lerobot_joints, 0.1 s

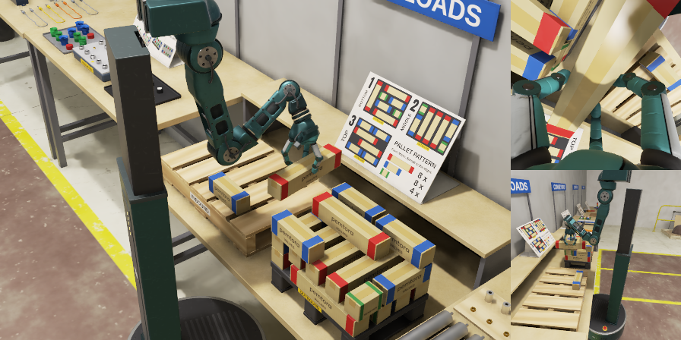R joints -9 5 124 -41 -111 -127, 394 -17 353, -1 1 -100, -41 91 2, 65, tips 0 -51 153, 31 18 151, -31 18 151. Torso joints 788. Base. Camera -315 -1627 1520, 27 78 -56, 95 -33 -1
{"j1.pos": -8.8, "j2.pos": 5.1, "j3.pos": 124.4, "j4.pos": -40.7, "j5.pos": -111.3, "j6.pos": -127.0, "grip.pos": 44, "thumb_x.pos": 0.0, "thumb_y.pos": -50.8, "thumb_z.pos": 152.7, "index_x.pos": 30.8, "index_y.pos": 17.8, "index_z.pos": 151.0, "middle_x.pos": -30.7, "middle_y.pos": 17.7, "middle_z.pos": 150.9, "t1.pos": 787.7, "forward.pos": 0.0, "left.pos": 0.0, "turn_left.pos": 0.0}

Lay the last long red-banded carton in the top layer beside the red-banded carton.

{"j1.pos": 0.3, "j2.pos": 9.4, "j3.pos": 121.7, "j4.pos": -42.3, "j5.pos": -111.7, "j6.pos": -128.4, "grip.pos": 34, "thumb_x.pos": 0.0, "thumb_y.pos": -27.9, "thumb_z.pos": 148.4, "index_x.pos": 17.1, "index_y.pos": 9.0, "index_z.pos": 146.1, "middle_x.pos": -17.1, "middle_y.pos": 10.0, "middle_z.pos": 146.4, "t1.pos": 787.8, "forward.pos": 0.0, "left.pos": 0.0, "turn_left.pos": 0.0}
